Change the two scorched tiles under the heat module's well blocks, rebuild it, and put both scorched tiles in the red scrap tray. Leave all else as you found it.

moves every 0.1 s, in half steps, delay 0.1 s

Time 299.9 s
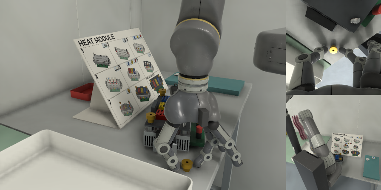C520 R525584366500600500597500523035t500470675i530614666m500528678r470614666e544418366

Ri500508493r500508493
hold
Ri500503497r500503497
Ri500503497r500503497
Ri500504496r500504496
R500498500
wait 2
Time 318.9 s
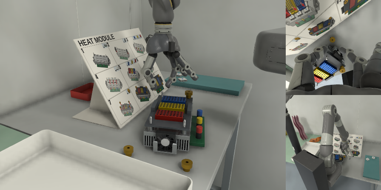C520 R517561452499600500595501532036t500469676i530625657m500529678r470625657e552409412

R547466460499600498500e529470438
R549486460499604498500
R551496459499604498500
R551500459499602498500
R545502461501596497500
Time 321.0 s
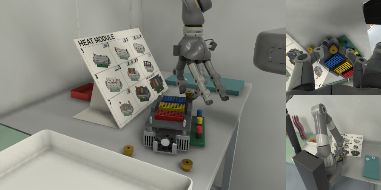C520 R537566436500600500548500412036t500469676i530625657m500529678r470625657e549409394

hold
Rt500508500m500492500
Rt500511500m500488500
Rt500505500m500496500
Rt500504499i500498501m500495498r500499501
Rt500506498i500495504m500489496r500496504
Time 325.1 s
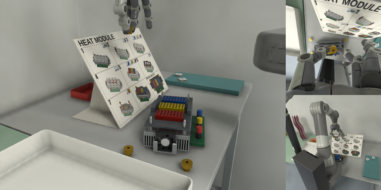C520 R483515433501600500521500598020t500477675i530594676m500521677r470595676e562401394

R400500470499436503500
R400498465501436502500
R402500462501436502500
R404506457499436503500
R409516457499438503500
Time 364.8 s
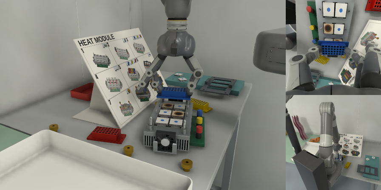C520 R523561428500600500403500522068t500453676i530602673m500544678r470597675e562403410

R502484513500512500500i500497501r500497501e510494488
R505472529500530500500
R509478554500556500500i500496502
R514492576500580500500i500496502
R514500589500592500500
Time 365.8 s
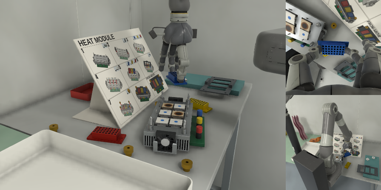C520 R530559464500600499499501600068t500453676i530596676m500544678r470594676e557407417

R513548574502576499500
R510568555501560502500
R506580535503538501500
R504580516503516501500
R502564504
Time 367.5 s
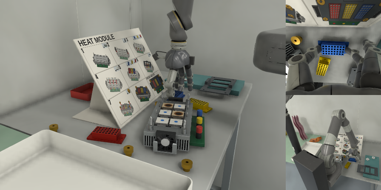C520 R532583478500600500547500588074t500450676i530596676m500547678r470594676e544426435

Rt500491500i500528481m500507500r500531481
Rt500485500m500503500r500528482
Ri500514489r500515489
Ri500503498r500503498
R500498500t500503499i500503498m500501500r500503498
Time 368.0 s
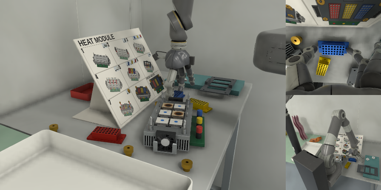C520 R532583478500600500547500588096t500434676i530622659m500553678r470622659e544426435

Rt500508500
Rt500509500
Rt500503500m500499500
Ri500499500r500500499
Ri500501499r500501498
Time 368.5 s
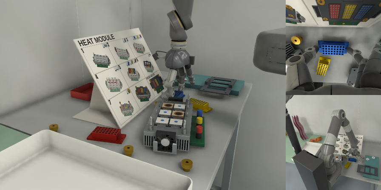C520 R532583478500600500547500588089t500441676i530623658m500553678r470623659e544426435

R500498500t500501500i500500499r500501499
R500486500t500501500i500503497r500504496
R500474500t500503500i500504496m500501500
R500480500t500503500i500503497
hold
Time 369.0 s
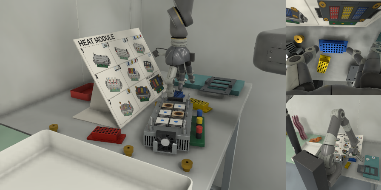C520 R532579478499600500546500589088t500442676i530620661m500553678r470620661e545423432

hold
Ri500503497
Ri500503497
Rt500499501i500503497m500503501
Rt500490503i500503497m500508502
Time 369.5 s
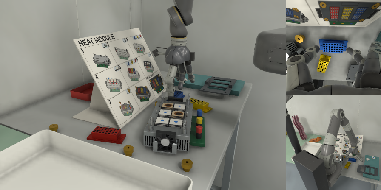C520 R532579478500600500547500589088t500443676i530617664m500554678r470620662e545423432

Rt500479503i500507494m500521502
Rt500472501m500531500r500503497
Rt500473498m500524499
Rr500503497
Ri500504496m500507498r500503497
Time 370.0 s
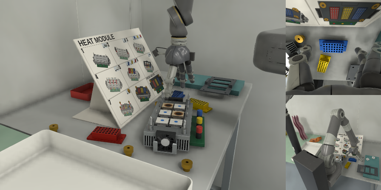C520 R532579478500600500547500588151t500411677i530622660m500585679r470618663e545423432

Rr500503497
Rt500498499i500504496m500504499
R500490500502500499500t500507500i500503497m500492500r500508493
R500470500504500498500t500511500m500488500r500509492
R499452494503500496500t500511500m500489500
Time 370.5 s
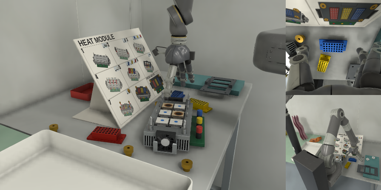C520 R532576478500600501547499588144t500414677i530621660m500582679r470619662e545421430

R497438481501498497500t500509499m500490499
R492442462502494499500t500507499m500489500
R484460432500488500500t500507499m500489500
R479480410499486498500t500507499m500488500
R477494402499486498500t500507500m500489500
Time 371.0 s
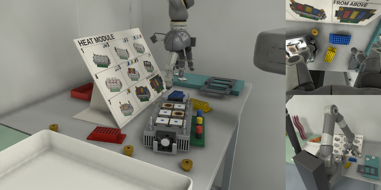C520 R529564464500600503540497592116t500426676i530620661m500566678r470620661e550411414

R477500402499484498500t500507500m500489500
R477500402500484500500t500508500m500488500
R478500403500486500500t500509500m500488500
R479500405499486498500t500509500m500488496
R483506421497488499500t500510500m500488490
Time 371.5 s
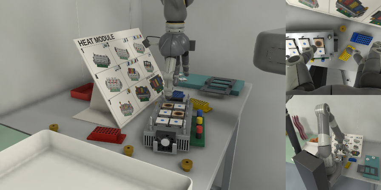C520 R523564437501600503527497596088t500437676i530620661m500548677r470620661e551407399

R488512445498490501500t500510500m500487483
R492512471t500510500m500489486
R496506488t500509500m500490492
Rt500511493m500496497
Rt500512488m500496499
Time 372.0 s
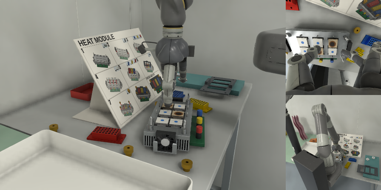C520 R521566429501600503522497597057t500451675i530620661m500530661r470620661e550408396

Rt500512485m500496500
Rt500512487
Rt500510492m500498500
Rt500507496
Rt500503501m500499500
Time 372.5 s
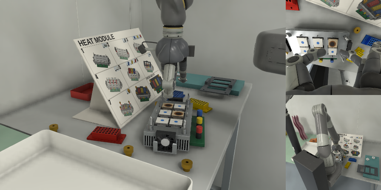C520 R521566429500600502522498597035t500468657i530620661m500527660r470620661e550408396

Rt500498504i500503498m500491496r500503497
Rt500502501i500503497m500499500
Ri500504496m500501500
Rt500503498r500503497
Rr500506494
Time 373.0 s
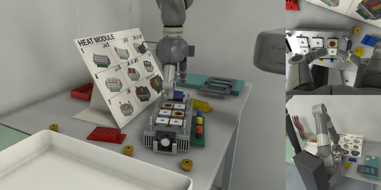C520 R521566429500600502522498597032t500471658i530624657m500525660r470618663e550408396

hold
Rr500507494
hold
Rr500503497
Rr500503497
hold
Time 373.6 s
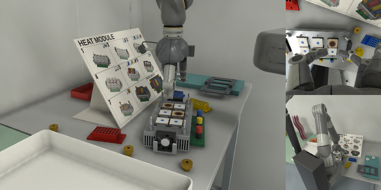C520 R521566429500600502522498597032t500471658i530625657m500526660r470621661e550408396

Rr500503497
Rr500505496
hold
R500508500
R500524500r500501499
R500534500
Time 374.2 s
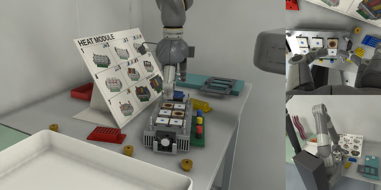C520 R521568429501600502522498597032t500471658i530625657m500526660r470625657e548409397

R500538500
R502534499
R500526500
R498514501
R501506502
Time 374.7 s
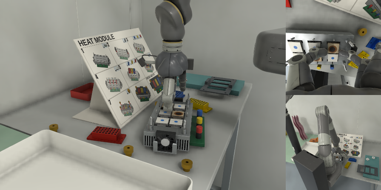C520 R521576429501600502522498597031t500471658i530625657m500526660r470625657e543414402

hold
hold
hold
Rt500505500m500496500
hold
Rm500496500
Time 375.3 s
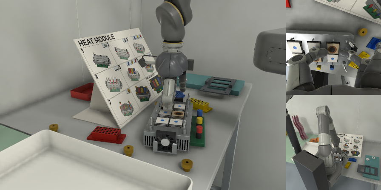C520 R521576429500600502523498597028t500473657i530625657m500524660r470625657e543414402

Rt500499500m500499500
Rt500501499i500498502m500496498r500498501
Rt500504498i500494505m500492496r500494505
Rt500507497i500493506m500489495r500493506
Ri500492506r500492506
Ri500492506m500488495r500492506
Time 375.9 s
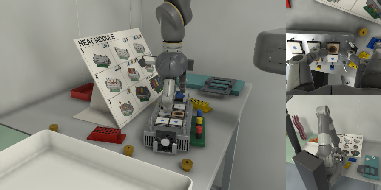C520 R521576429500600502522498597026t500474657i530619661m500523660r470619662e543414402

Ri500492506r500492506
Ri500492505r500492505
Ri500492505r500492505
Ri500492505r500492505
Ri500492505r500492505
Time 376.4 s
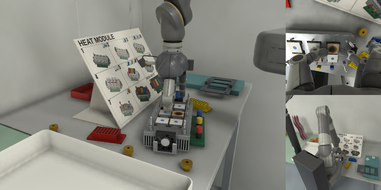C520 R521576429500600502522498597026t500474658i530607669m500523660r470607670e543414402

Ri500492505r500492505
R500500500i500492504r500494503
R500498500
R500494500
R500484500i500497501r500498501
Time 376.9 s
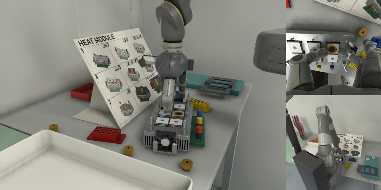C520 R521576429500600502522498597026t500473658i530597676m500523660r470597675e543414402

R500474500
R500470500
R502470499
R502478499
R500490500
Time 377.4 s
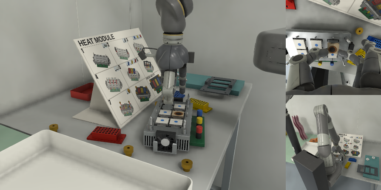C520 R521569429500600502522498597026t500473658i530594676m500523660r470596676e548409397

hold
hold
Ri500508496r500508496
hold
Ri500508496r500508496
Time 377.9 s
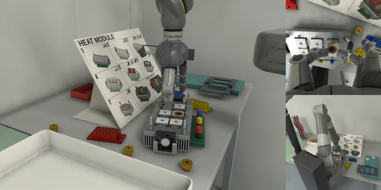C520 R521568429500600502522498597026t500473658i530597675m500523660r470599675e548409397

Ri500508496r500507496
Ri500507496r500507495
Ri500507496r500507495
Ri500507495r500507495
Ri500507495r500507495
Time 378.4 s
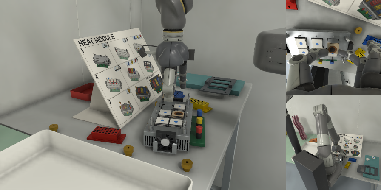C520 R521568429500600502522498597026t500473658i530609669m500523660r470610668e548409397

hold
hold
R498476501
R497448504
R491422509500502500500
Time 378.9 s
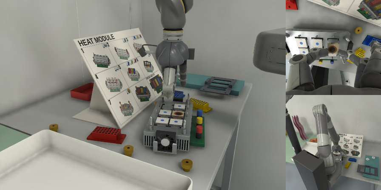C520 R520565429500600502522498597026t500473658i530614665m500523660r470615664e553406395

R482410513500504500500
R468408525499508498500e547474474
R456410533501510497500
R449414537501510497500
R446416540500512500500
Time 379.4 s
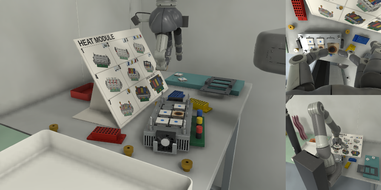C520 R513541435500600503528497596026t500473658i530614665m500523660r470616664e565399390

R447416542500512500500
R446416543499512498500
R442420545499512498500
R438426545500512500500
R430438549500510500500
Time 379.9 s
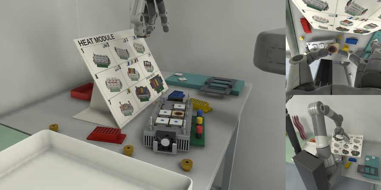C520 R498518446501600502539498592026t500473658i530614665m500523660r470616664e563400391

R423448552500508500500
R416464556500506500500
R413478558500504500500
R410490557500504500500
R409498555
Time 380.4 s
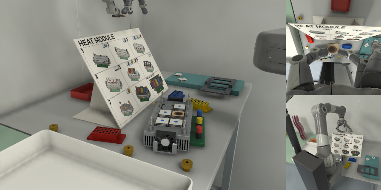C520 R476507461502600502545497589026t500473658i530614665m500523660r470616664e544413398

R412502556501502502500
R413504555
R419514552502502504500
R423526548
R435548540499502503500
